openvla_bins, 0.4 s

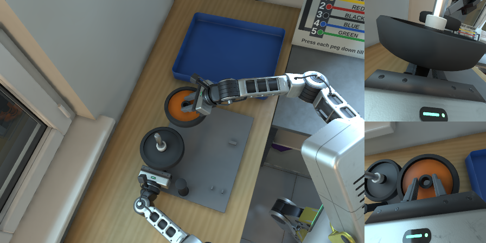R 16 -63 1199, -61 17 77, 25 -89 39, 35. L -65 116 1245, 33 -87 37, 94 26 -22, 32. Base. Camera 1246, -9 -42 -90

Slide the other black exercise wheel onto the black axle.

106 125 60 126 122 117 0 128 128 128 128 128 128 1 128 128 128
